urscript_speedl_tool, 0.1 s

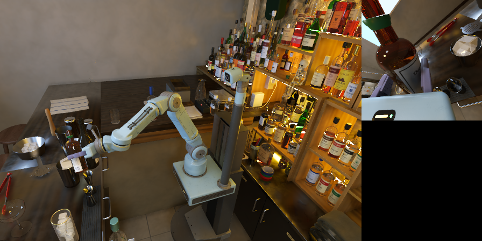R -423 579 699, -95 23 -23, -11 42 90, 51. Camera 1901, 2 50 87, 100 -3 0

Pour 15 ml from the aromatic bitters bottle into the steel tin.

speedl(in_tool([-0.049, 0.052, 0.023, 0.05, -0.29, 0.65]), a=5)
rq_move(103)
